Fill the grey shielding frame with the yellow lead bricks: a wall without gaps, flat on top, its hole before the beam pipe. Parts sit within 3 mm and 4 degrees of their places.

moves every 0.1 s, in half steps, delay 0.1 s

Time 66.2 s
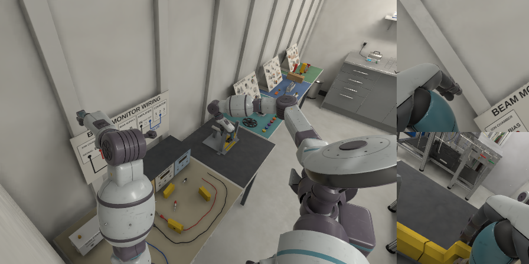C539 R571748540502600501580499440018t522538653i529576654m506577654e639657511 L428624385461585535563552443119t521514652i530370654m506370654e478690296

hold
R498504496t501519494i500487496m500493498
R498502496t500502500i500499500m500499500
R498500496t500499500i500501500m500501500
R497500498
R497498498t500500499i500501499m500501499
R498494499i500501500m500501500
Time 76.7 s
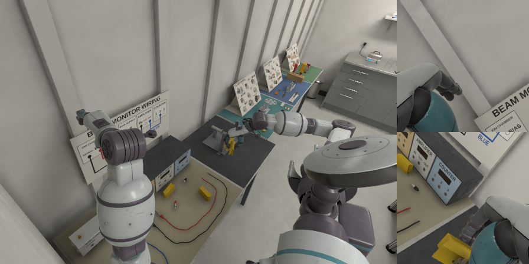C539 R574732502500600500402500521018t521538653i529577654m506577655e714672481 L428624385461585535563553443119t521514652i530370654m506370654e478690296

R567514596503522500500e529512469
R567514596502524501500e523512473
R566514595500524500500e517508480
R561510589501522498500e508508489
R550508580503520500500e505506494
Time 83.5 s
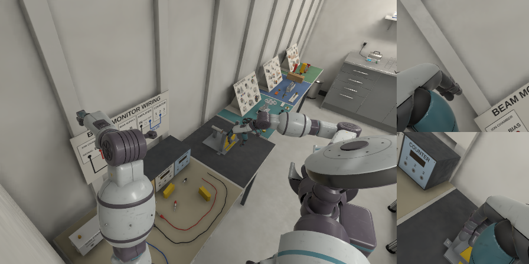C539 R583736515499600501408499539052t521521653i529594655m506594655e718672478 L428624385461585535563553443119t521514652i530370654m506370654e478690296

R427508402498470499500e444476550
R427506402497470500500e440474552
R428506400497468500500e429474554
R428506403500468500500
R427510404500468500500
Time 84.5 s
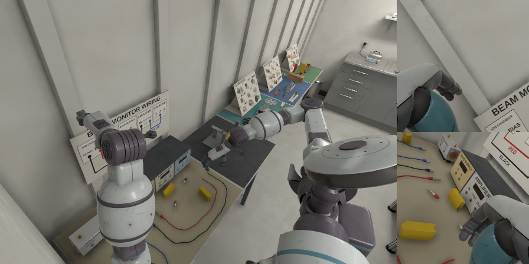C539 R542740459500600500402500479052t521521653i529594655m506594655e673655506 L428624385461585535563552443119t521514652i530370654m506370654e478690296

R427506404500470500500
R428508403498470499500
R428506403499470502500
R430506404499470502500e365498496
R430506404499470502500
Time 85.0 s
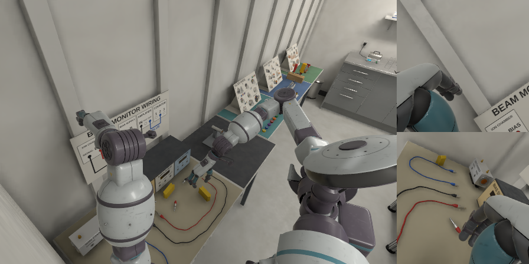C539 R522743433500600500413500452052t521521653i529594655m506594655e633646511 L428624385461585535563552443119t521514652i530370654m506370654e478690296

R428506403499468502500
R428506403499468502500e361488468
R428506403499470502500e366488458
R428506403499470502500e371494452
R430506404499470502500e377500444
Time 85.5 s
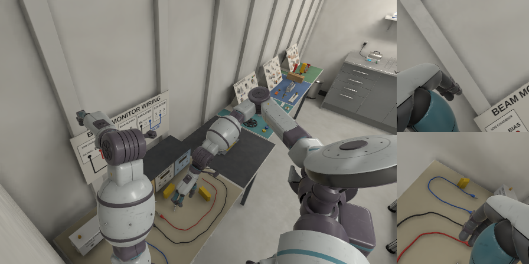C539 R503744406501600500430500428052t521521653i529594655m506594655e595644503 L428624385461585535563552443119t521514652i530370654m506370654e478690296

R430506404500470500500
R429504406499470502500
R430508404499470502500e400532434
R429508406499470502500e403536429
R427504404500470503500
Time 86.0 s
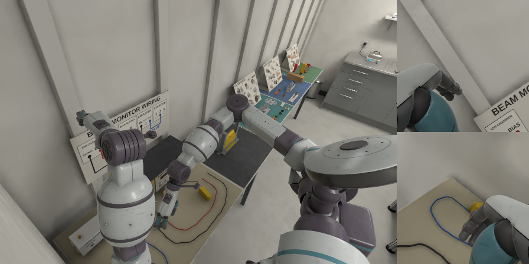C539 R484746379501600500454500411052t521521653i529594655m506594655e563648486 L428624385461585535563552443119t521514652i530370654m506370654e478690296

R430506404500470503500
R430506404500470500500e419550411
R430506404500470500500e423546404
R430506404500470503500e429546396
R430508404500470503500e433544386
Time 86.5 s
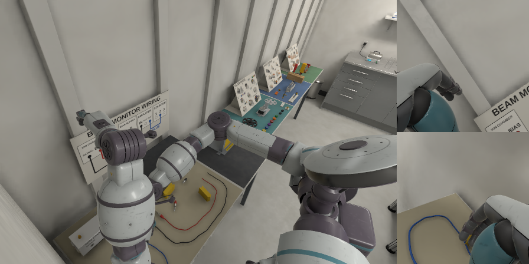C539 R466748356501600500479500402052t521521653i529594655m506594655e540661462 L428624385461585535563552443119t521514652i530370654m506370654e478690296

R431506405500472503500e438538380
R442512418502474501500e450536387
R454516435502478501500e464544402
R471522463500484503500e484550432
R486530485500488503500e499550462
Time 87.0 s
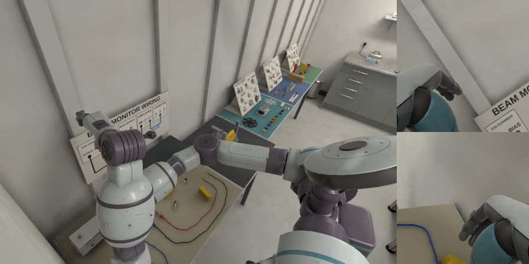C539 R449751331501600500507500400052t521521653i529594655m506594655e525674431 L428624385461585535563552443119t521514652i530370654m506370654e478690296

R496520499e502530484
Re501512498
hold
R500502500500500500500
hold
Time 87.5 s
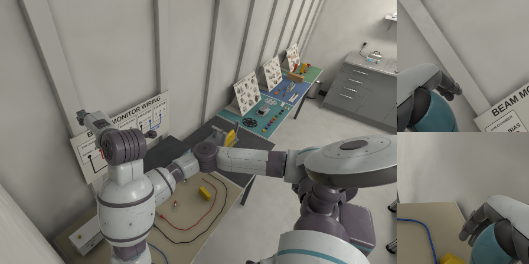C539 R448754330500600500511500401052t521521653i529594655m506594655e525681426 L428624385461585535563552443119t521514652i530370654m506370654e478690296

R500500500
R500500500t500503500i500498500m500498500
R500510503t500506500i500494500m500494500
R500524503500498500500t500509500i500491500m500491500
R499536504t500511500i500489500m500489500
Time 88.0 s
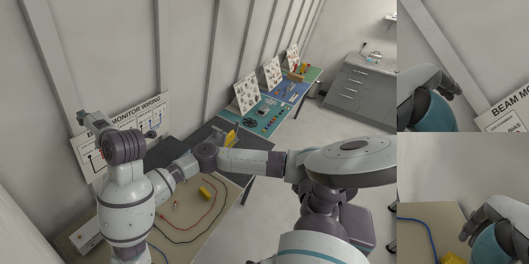C539 R448756330500600500511500401045t521525653i529590655m506591655e525681426 L428624385461585535563552443119t521514652i530370654m506370654e478690296

R500542503t500511500i500489500m500489500
R499538502t500510500i500489500m500489500e501514496
R500528500t500510500i500494500m500494500e501508496
R500518500t500498500i500498500m500499500
R500512500t502511497i500491497m500496498
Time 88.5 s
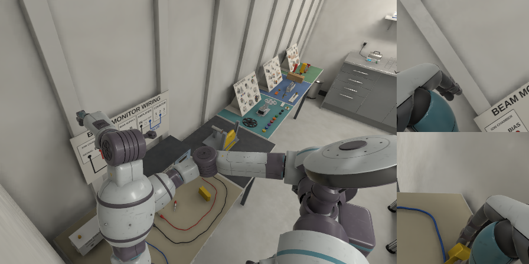C539 R448765331500600500512500401021t521536654i529578655m506578655e526686424 L428624385461585535563552443119t521514652i530370654m506370654e478690296

R500510500t503525491i500482494m501491496
R499506502t505536485i500477490m501488494
Rt504535486
Rt504536486i499476490m500487495
Rt504535486
hold
R500500500
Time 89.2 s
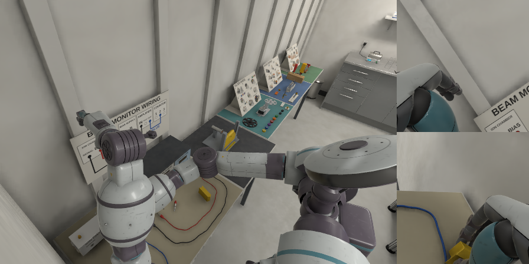C539 R448766331500600500512500401018t521537653i530576654m506577654e526687423 L428624385461585535563552443119t521514652i530370654m506370654e478690296

R500486500
R500466500500502500500
R499448502500506500500
R505442506500510500500e501462531
R517450523500514500500e510464556
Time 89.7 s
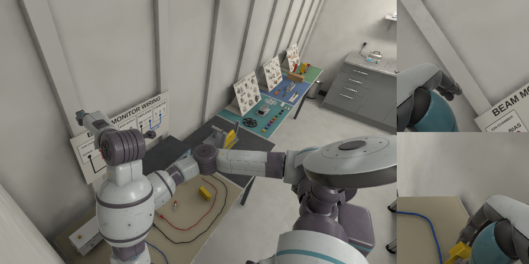C539 R448759331500600500509500400018t521538653i530576654m505577655e526684426 L428624385461585535563553443119t521514652i530370654m506370654e478690296

R532464544500518500500e524470581
R546476568499524502500e540472606
R558480586497528500500e557470621
R568482599498530499500e567466624
R573484603498532499500e575464620
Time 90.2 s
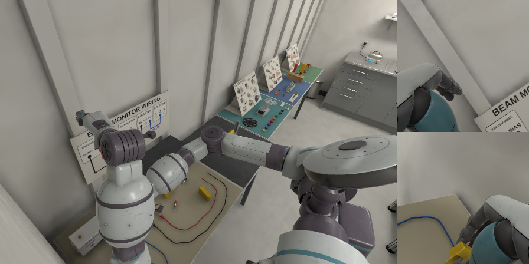C539 R459752348500600500487500401018t521538653i530576654m505577655e534675449 L428624385461585535563553443119t521514652i530370654m506370654e478690296

R571484602498532499500e580460613
R569482600498530499500e584460604
R571482602501530498500e590462596
R570484603501532498500e595462590
R570482603500532497500e601464582
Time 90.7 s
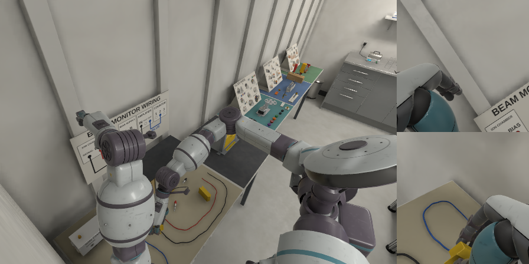C539 R478748376499600501458500409018t521538653i530576654m505577655e556665480 L428624385461585535563553443119t521514652i530370654m506370654e478690296

R571484602500532497500e606470575
R571482602500530500500e612474567
R569484600500530500500e617480561
R568484602501532498500e622486555
R568482602501532498500e625488547
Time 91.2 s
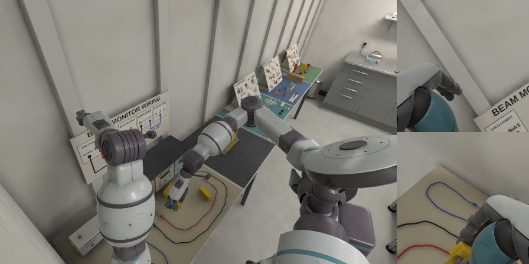C539 R497744404500600500433500426018t521538653i530576654m505577655e587657500 L428624385461585535563553443119t521514652i530370654m506370654e478690296

R571484602501532498500e629490538
R571484602501532498500e633492530
R570482603501530498500e634494522
R571484602500530497500e636496513
R568482602501532498500e633496503
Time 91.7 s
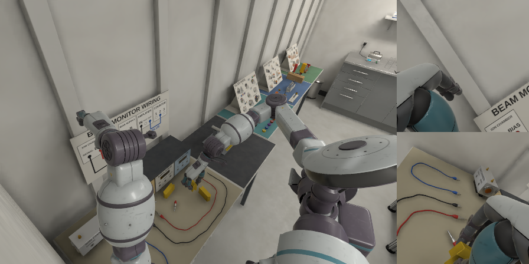C539 R517740432500600500414500449018t521538653i530576654m505577655e623655511 L428624385461585535563552443119t521514652i530370654m506370654e478690296

R568484602501532498500e631496496
R569486600501532498500e627500488
R571484602501532498500e626502480
R568480602501532498500
R570484603501532498500
